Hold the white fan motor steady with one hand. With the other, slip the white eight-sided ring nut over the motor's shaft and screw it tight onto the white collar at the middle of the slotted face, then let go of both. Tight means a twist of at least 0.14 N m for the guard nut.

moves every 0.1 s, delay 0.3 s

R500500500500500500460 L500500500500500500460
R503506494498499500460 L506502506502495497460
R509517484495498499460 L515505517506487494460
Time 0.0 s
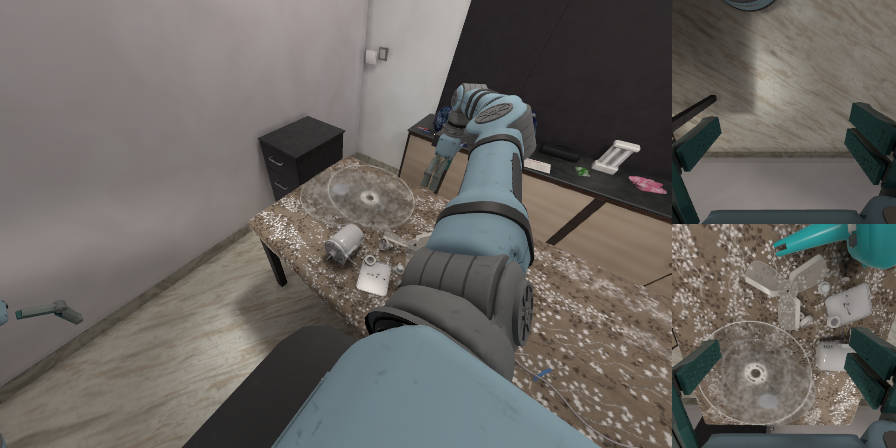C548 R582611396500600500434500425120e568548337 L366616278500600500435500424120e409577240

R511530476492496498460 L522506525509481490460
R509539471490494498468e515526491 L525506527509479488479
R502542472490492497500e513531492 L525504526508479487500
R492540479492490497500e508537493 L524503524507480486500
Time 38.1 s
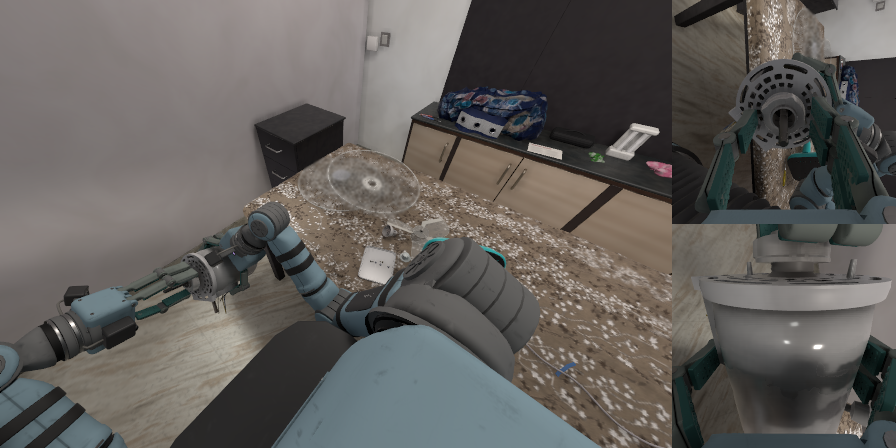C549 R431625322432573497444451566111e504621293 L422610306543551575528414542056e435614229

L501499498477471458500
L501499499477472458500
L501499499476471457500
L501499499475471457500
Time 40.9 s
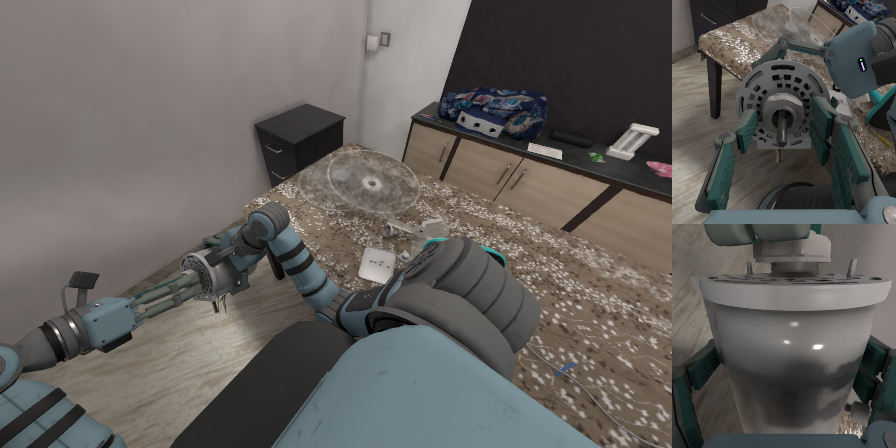C549 R431625322432573497444451566111e504621293 L422610305543550575589462475056e436615229

L502499499502502503500
L502499499510512517500
L501499499519523533500
L502499499524528542500
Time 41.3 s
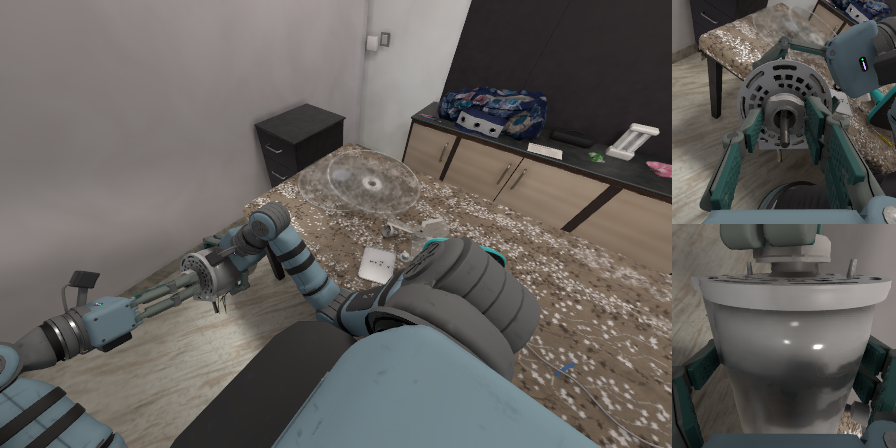C549 R431625322432573496444451566111e505621293 L422611306543551575589462475045e435614229

L502499499525529544500
L502499499524529543500
L502499499524530544500
L502499498524530544500
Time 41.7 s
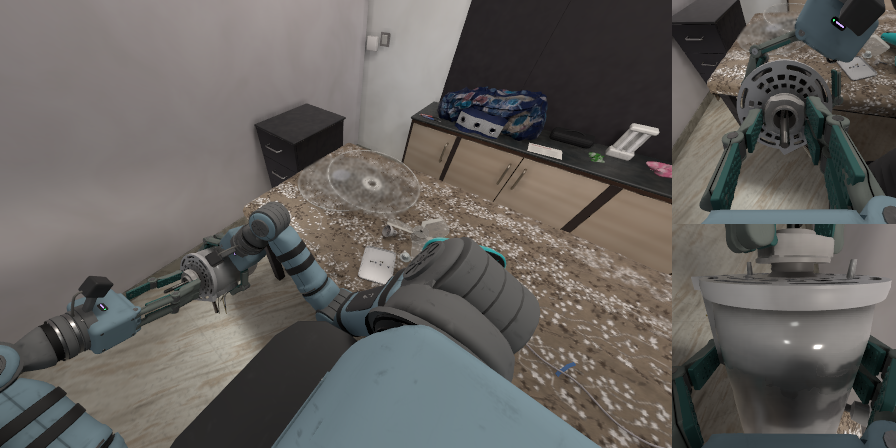C549 R431625322432573496443451566111e505621293 L422611306543550575581515444044e436614229

L502499498525530543500
L502499499525530543500
L502499499524529543500
L502499498524529543500
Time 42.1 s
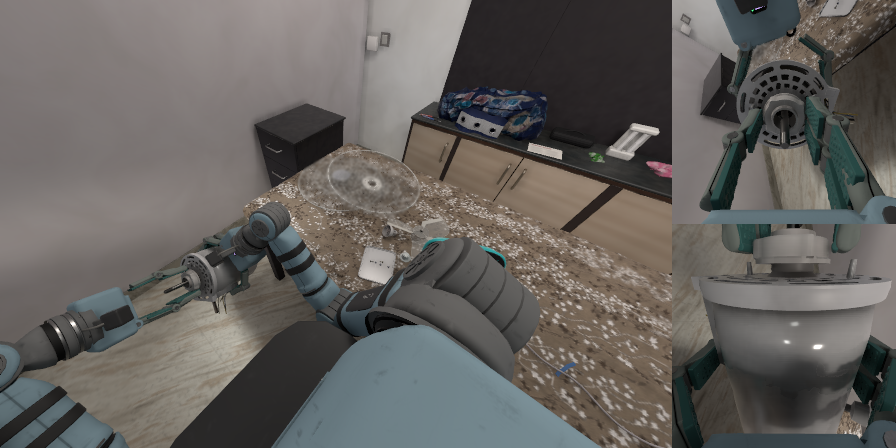C549 R431625322432573496443451566111e505621293 L422610306543551575534568435044e436614229

L502500498523528541500
L501500498514517526500
L501499498505507510500
hold
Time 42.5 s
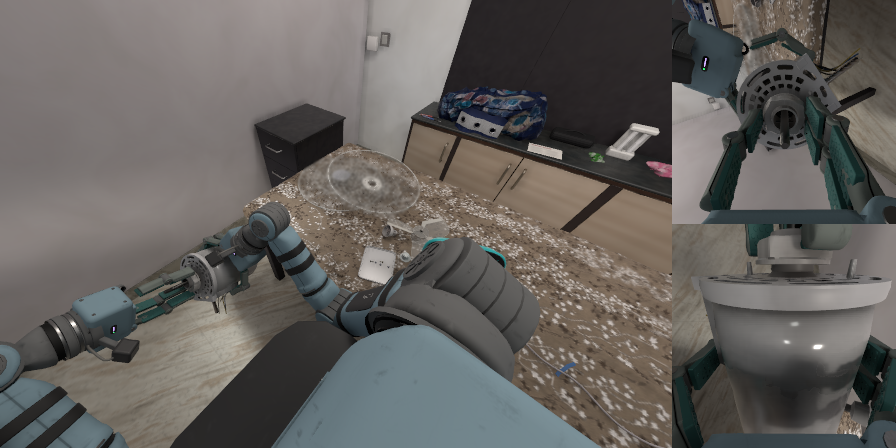C549 R431625322432573497443451566111e504621293 L422610306543550575452583472044e436614229

hold
L502500499510512517500
L502500499519523535500
L501499498524528543500
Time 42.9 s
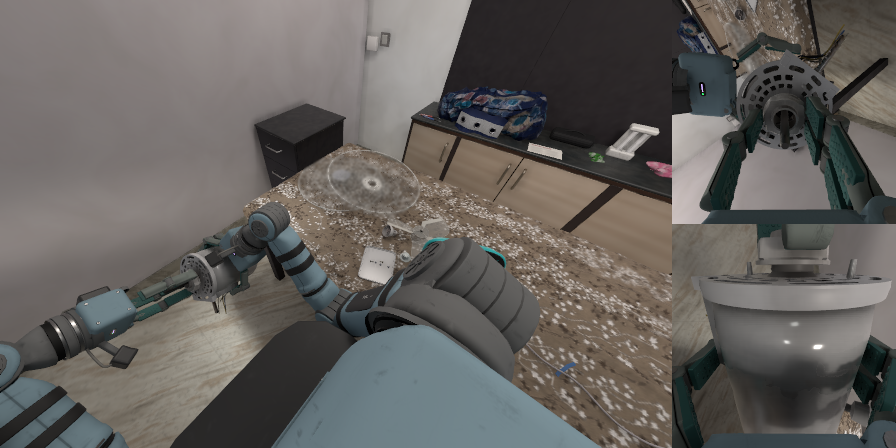C549 R431625322432573497444451566111e504621293 L422610306543550575437576485044e436614229

L501499498524529543500
L501500499524530544500
L501499499524529543500
L501499498524529543500
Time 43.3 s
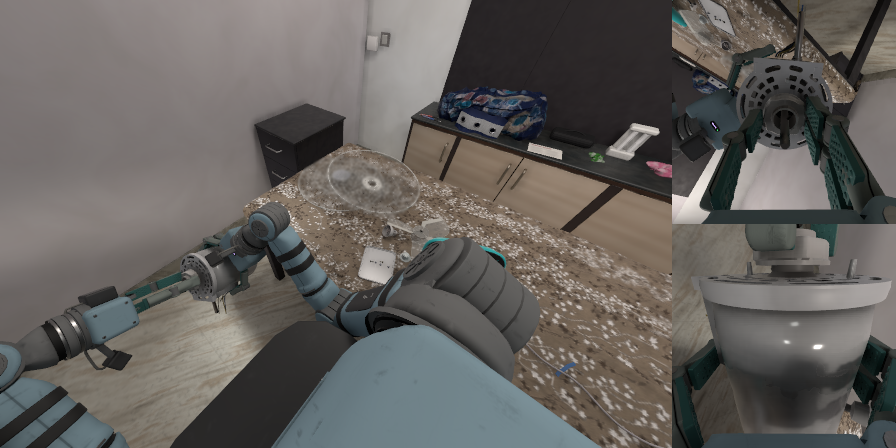C549 R431625322432573497444451566111e504621293 L422611306543550575411538526044e436615229

L502499498525529544500
L502499499524528543500
L501499499525529544500
R502496499 L501499499525530543500
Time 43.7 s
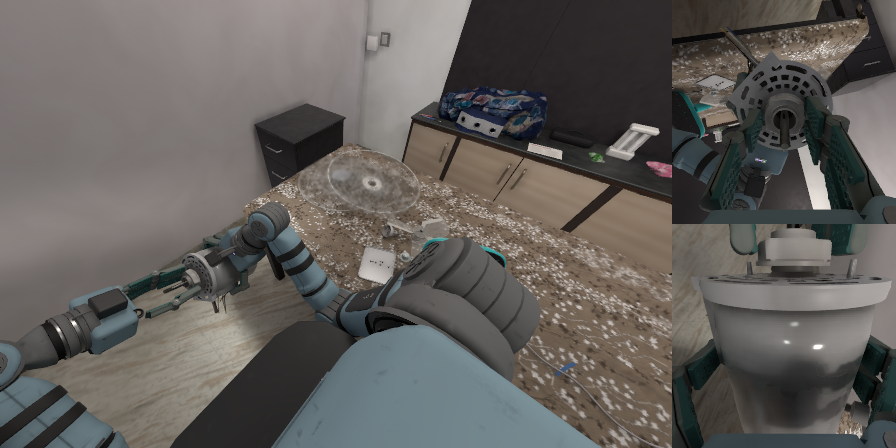C549 R431625322432573497444451566111e504621293 L422611306543550575429468563044e435614230

L501500499525529544500
L501499499524529544500
L501499499523527541511
L501499499514517525500
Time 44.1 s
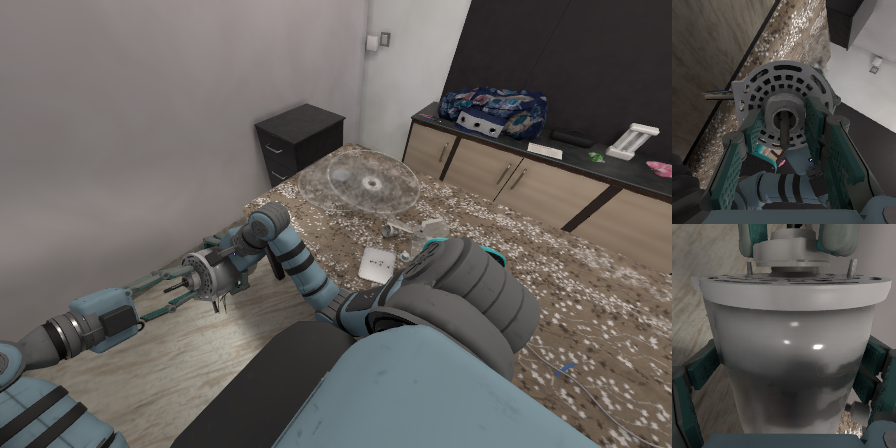C549 R431625322432573497444451567111e504621293 L422611306543550575494419558044e436614230

L501499499506507510500
hold
L501499498498498497500
L501499498490488482500
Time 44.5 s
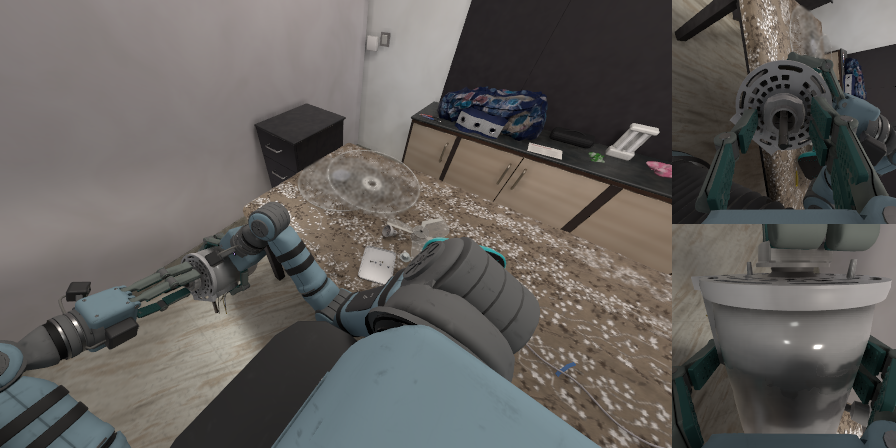C549 R431625322432573497444451566111e504621293 L422611306543551575547417529056e436614230

L501499499482477467500
L501499499477472458500
L501499498475471456500
L501499498475471456500
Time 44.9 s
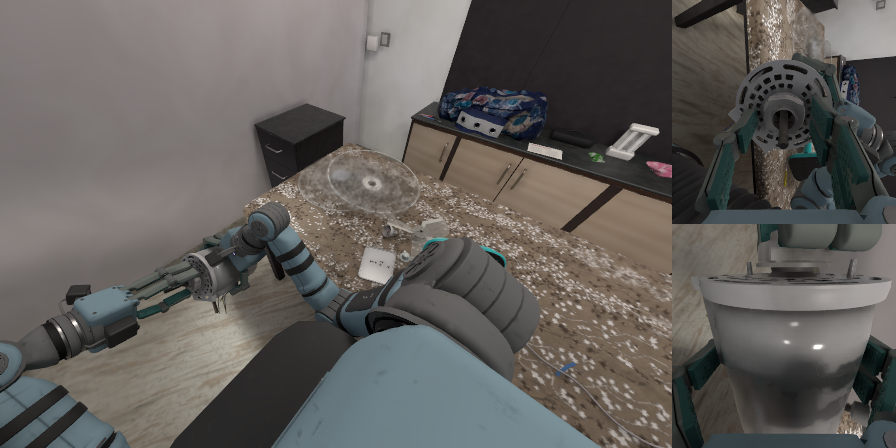C549 R431625322432573497444451566111e504621293 L422611306543550575530414541056e436614230

L501499499476471458500
L501499499476471458500
L501498499476471456500
L501498498476471457500
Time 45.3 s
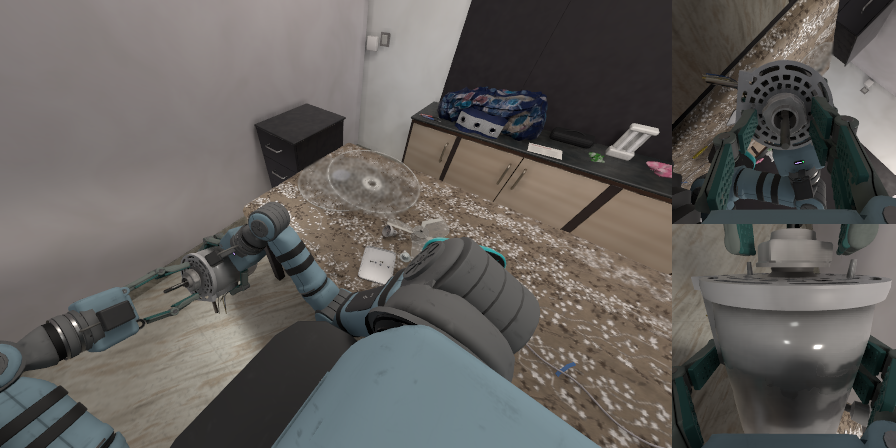C549 R431625322432573497444451566111e504621293 L422611306543550575457439566056e436614229

L501499498476471457500
L501499499476471457500
L501499499476472457500
L501499499476471457500
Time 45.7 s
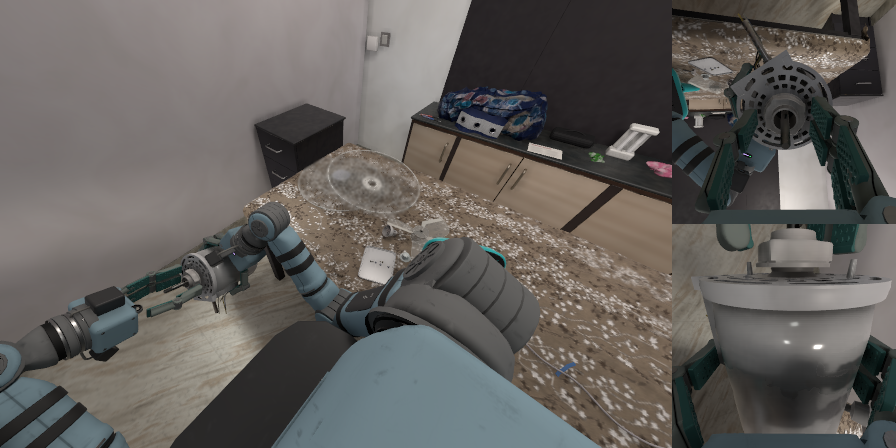C549 R431625322432573497444451566111e504621293 L422611306543551575412505547056e436614230

L501499498476471457500
L501499498476471457500
L501499499476471456500
L501499499476471456500
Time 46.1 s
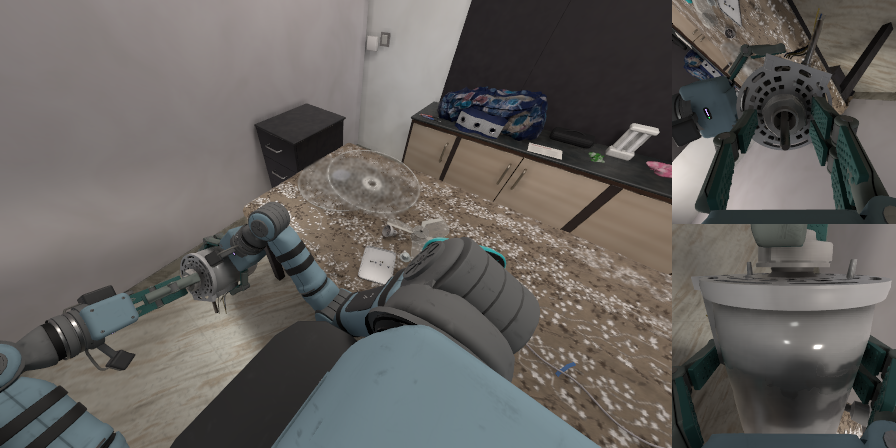C549 R431625322432573497444451566111e504621293 L422611306543551575425567498056e436614230

L501499499476471457500
L501499498476471457500
L501499498476471457500
L500499499476471457500
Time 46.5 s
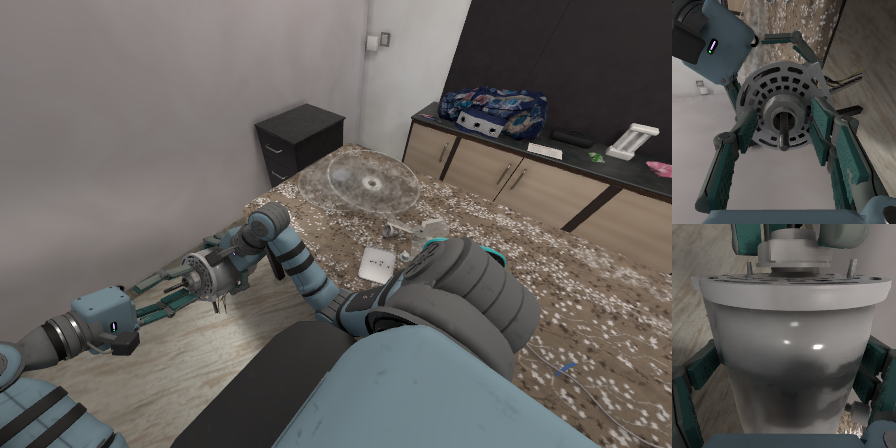C549 R431625322432573497444451566111e504621293 L422611306543550575488586450056e436614229

L500499499475471456500
L501498499476471457500
L501498498476471457500
L501499498476471457500
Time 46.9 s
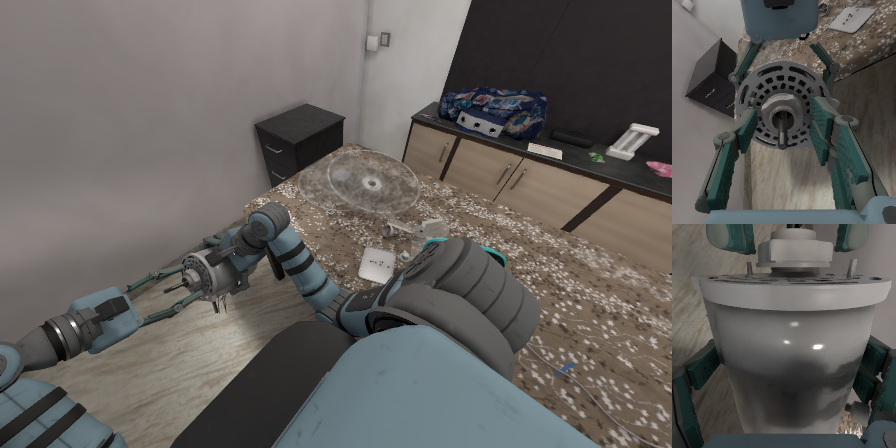C549 R431625322432573497444451566111e504621293 L422611306543550575558548434056e436614229

L501499499478473460500
L501499499486482474500
hold
L501499498499499499500
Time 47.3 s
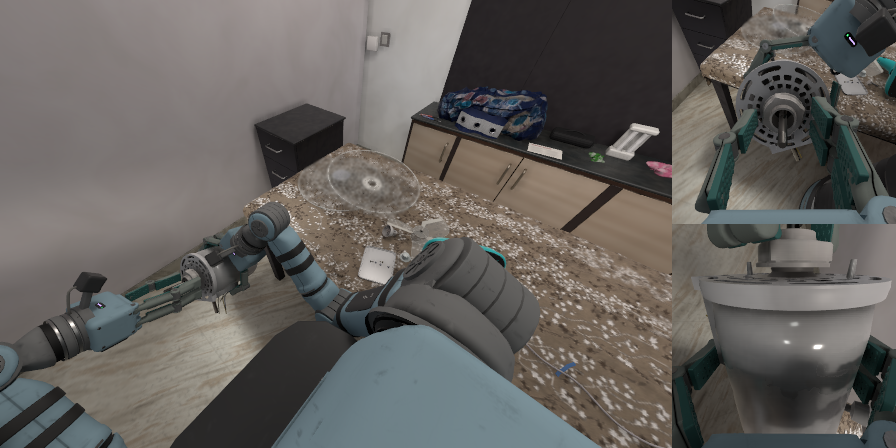C549 R431625322432573497444451566111e504621293 L422610305543550575590478462056e435614229

L501499499500500501481
L501499499
hold
hold
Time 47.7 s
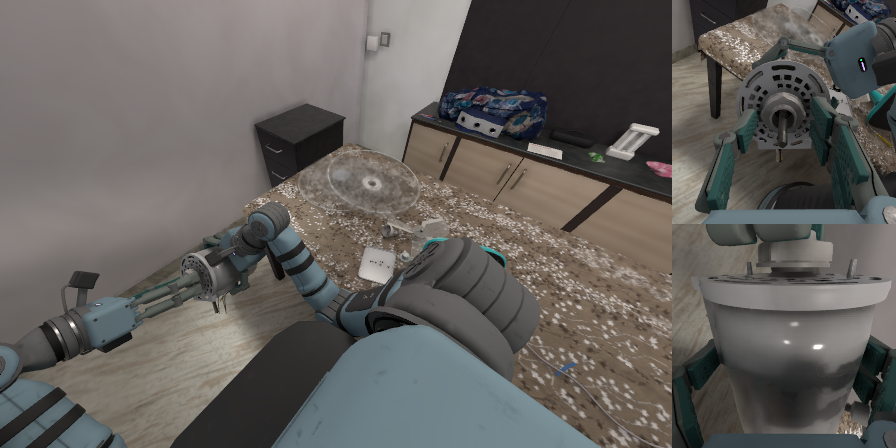C549 R431625322432573497444451566111e504621293 L422610305543550575589462475056e435615229

hold
hold
L501499499502503502500
L502499499509512516490
L502499499518522532500
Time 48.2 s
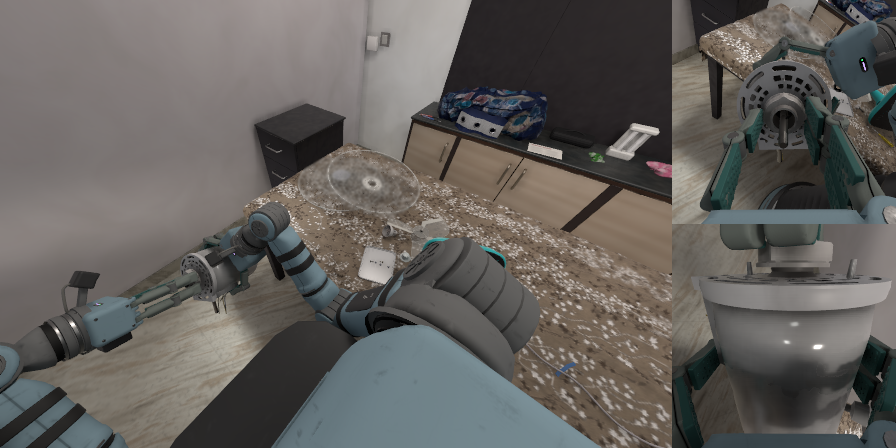C549 R431625322432573497444451566111e504621293 L422610306542550575589462475044e436615229

L502499498523527540500
L501499499523528541500
L501499499523528541500
L501499499523528542500
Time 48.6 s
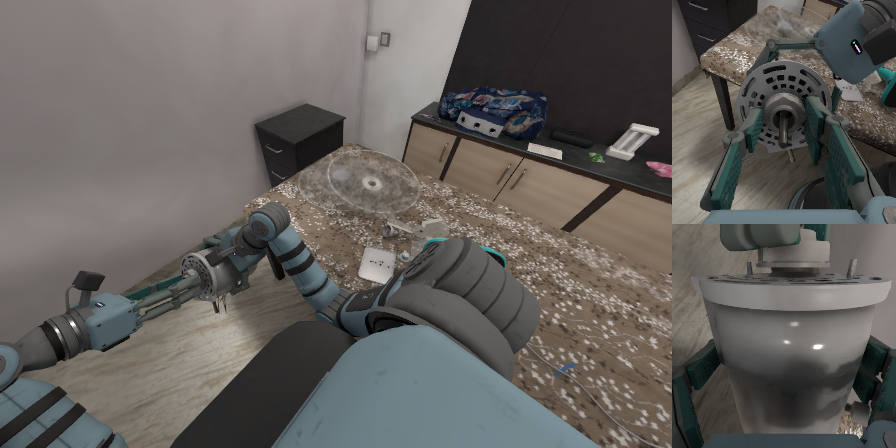C549 R431625322432573497444451567111e505621293 L422610306543551575590480462044e436615229

L502499499523528541500
L502499499523528542500
L502499499523528542500
L501500499523528542500
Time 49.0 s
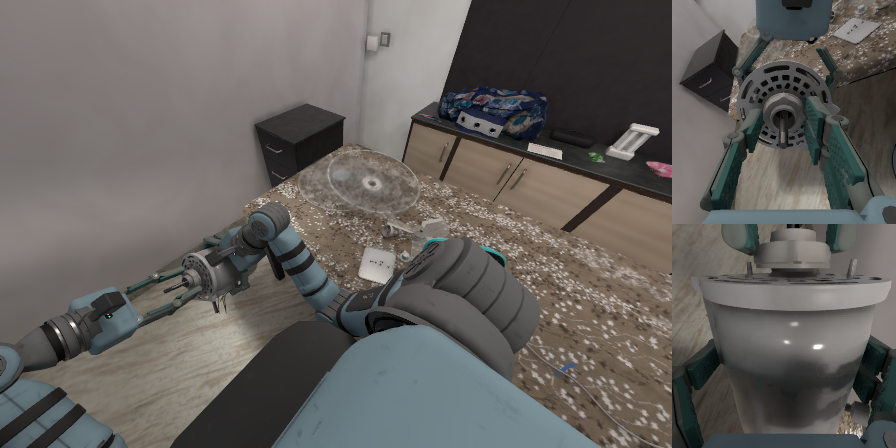C549 R431625322432573497444451567111e505621293 L422610306543550575554553434044e436615229

L501500499523528542500
L501499499523528542500
L501499499523527542500
L502499499523528543500
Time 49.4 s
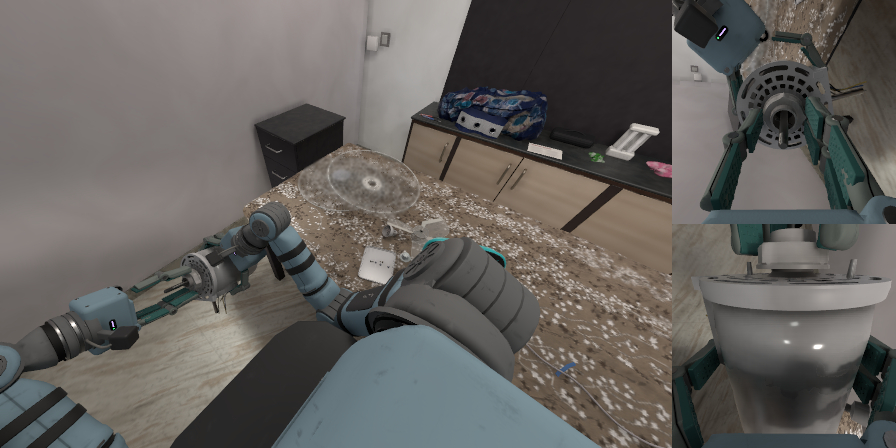C549 R431625322432573496444451566111e505622293 L422610306543550575494585447044e436615229

L502499499523528542500
L501499499523528542500
L501499499524528543500
L501499499524528543500
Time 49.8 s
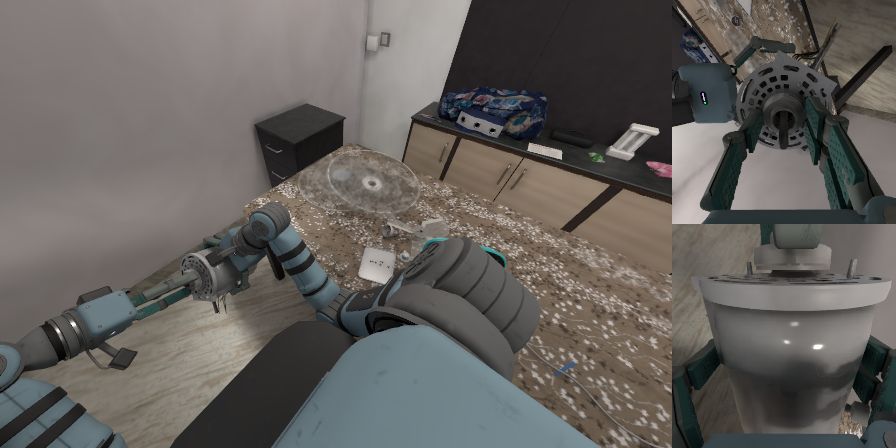C549 R431625322432573496444451566111e505622293 L422611306543550575425566499044e435614229

L501499499524527542500
L501499499524527541500
L501499499524528542500
L501499499523527541500
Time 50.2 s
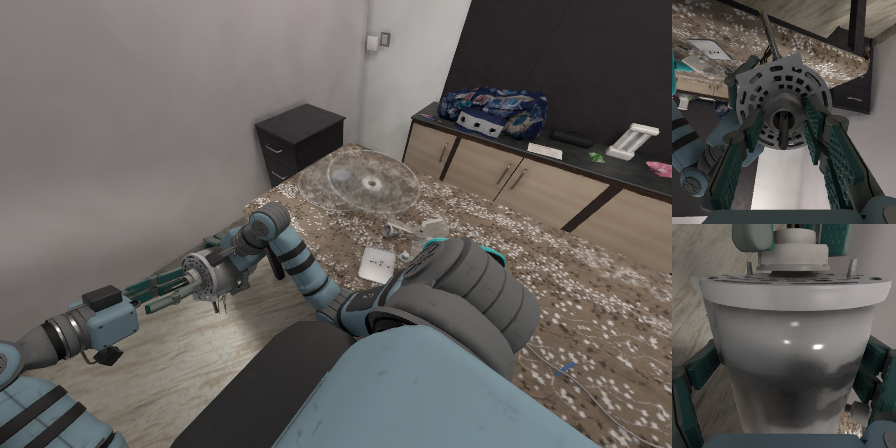C549 R431625322432573496444451566111e505622293 L422611306543551575412505548044e435614230

L502499499524527542500
L502500499524528541500
L501499499524528541500
L501499499523527539500
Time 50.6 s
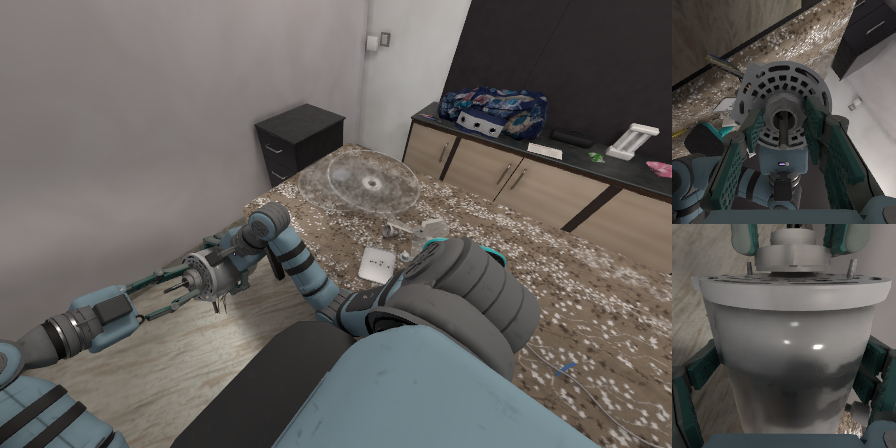C549 R431625322432573497444451566111e504621293 L422611306543551575446449567044e435614230

L501499498515517525500
L502499498506507510500
hold
L501499499
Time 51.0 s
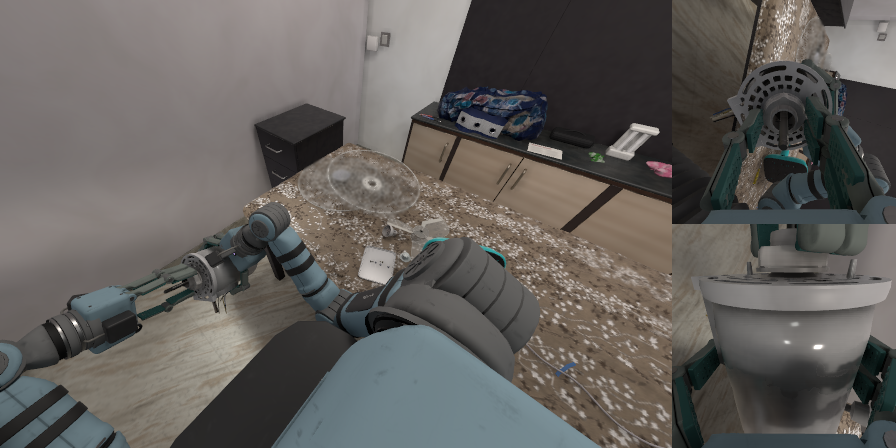C549 R431625322432573497444450566111e504622293 L422611306543550575521414546044e436614230

hold
L501499499502502503514
R502496498498498497500
hold
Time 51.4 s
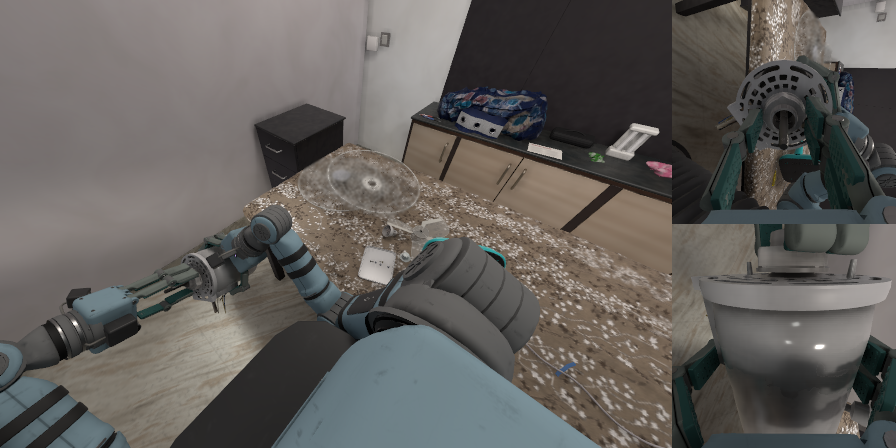C549 R431625323430572499446448566111e505622292 L422611306543550575528414542044e436614230

hold
L500498497500500501500
L494491487
L488484475
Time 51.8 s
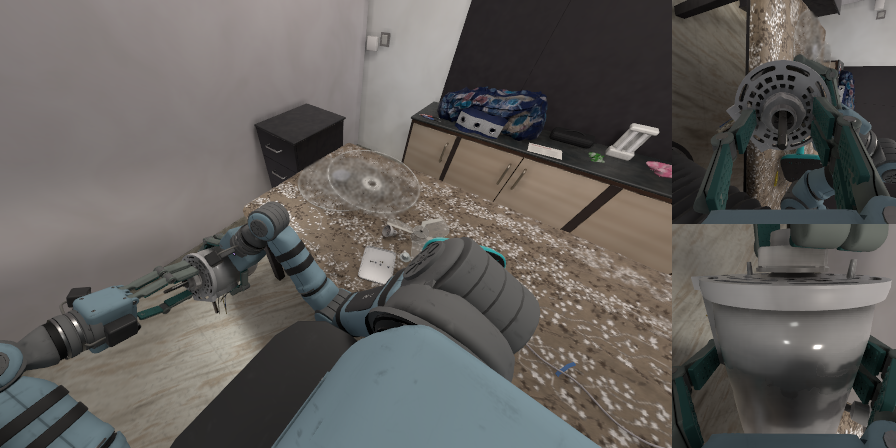C549 R431625322433574497443452566111e504621293 L422611306543550575530414540058e436614230

L484479468
R502497500500499500500 L483479468
R506506510502499496500 L486483474
R510516521504498492500 L491488482
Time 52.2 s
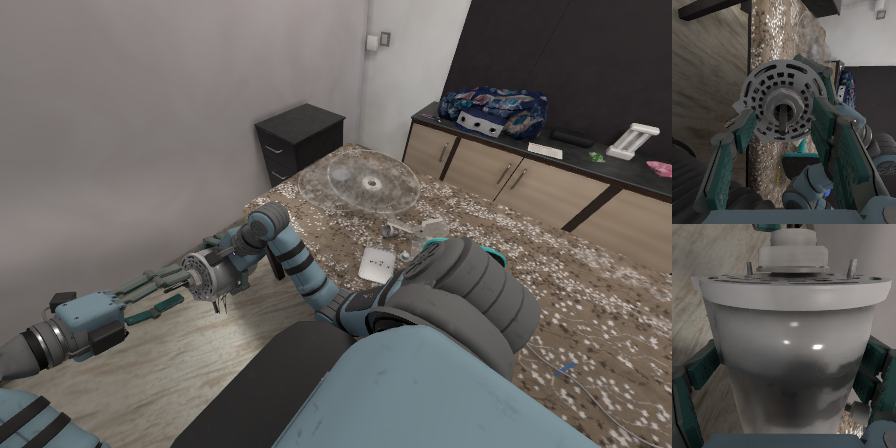C549 R431625322433574497443451567111e504621293 L419608301543551575531414541058e432614226

R515522529504498489500 L496493491
R520524533504498488500
R524524535505498488500
R526521535505499488500
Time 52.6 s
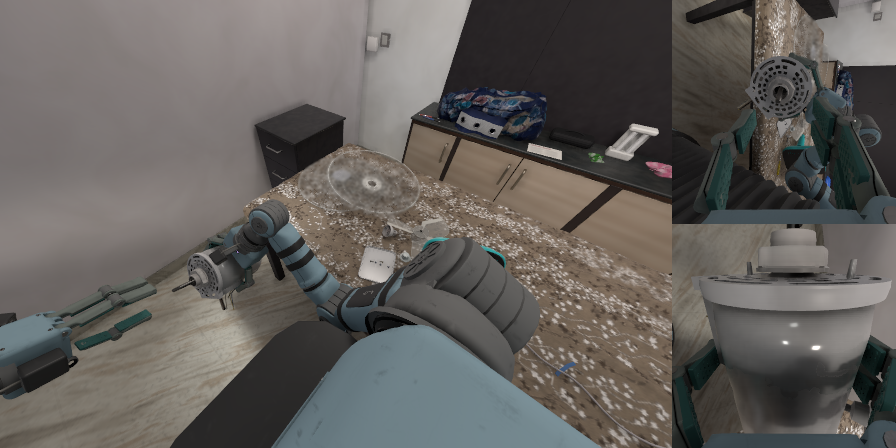C548 R433629327437578497439453564111e505621297 L414601291543551575531414540058e422612218

R528519535504500488500
R529516534503500489500
R532515534503500489500
R534512534503500489500
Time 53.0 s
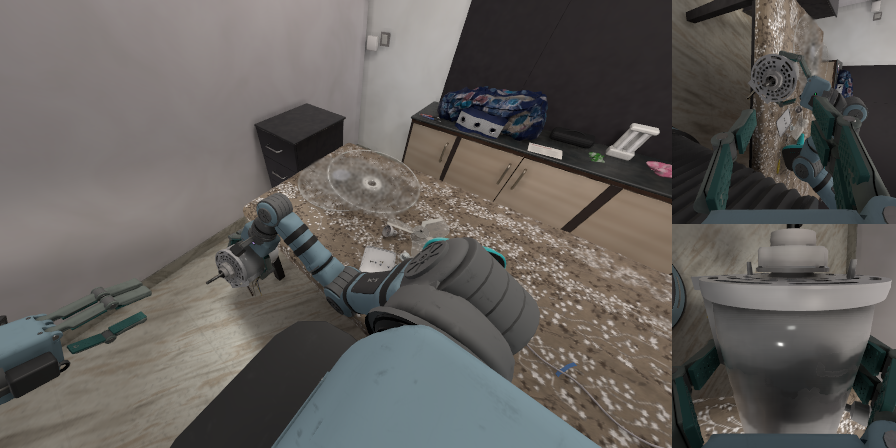C549 R441642341452588499429462560111e509618306 L413600290543551575531414540058e421612217

R535510532502500489500
R536508531501501490500
R537506530501501490500
R540505530501501490500
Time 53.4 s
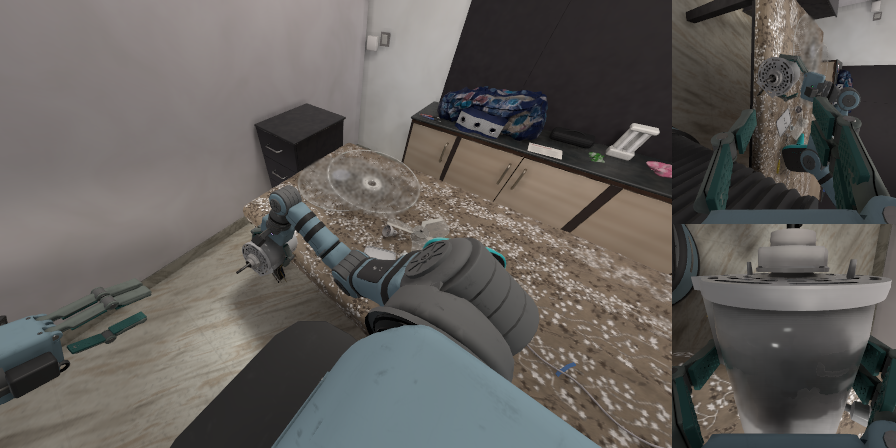C549 R453650355467594501423472558111e513614314 L413600290543551575531414540058e421612217

R540503528501502491500
R542501526501502491500
R543499525500502491500
R544498524499503491500
